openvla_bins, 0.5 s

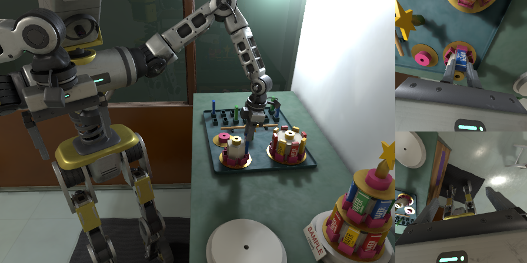R -237 19 536, 2 84 55, -82 33 -47, 110. L 193 15 1041, -12 84 54, 6 55 -84, 26. Base. Camera 1525, -2 -84 -55

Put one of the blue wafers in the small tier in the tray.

128 128 128 128 128 128 255 128 139 135 128 128 128 55 128 128 128
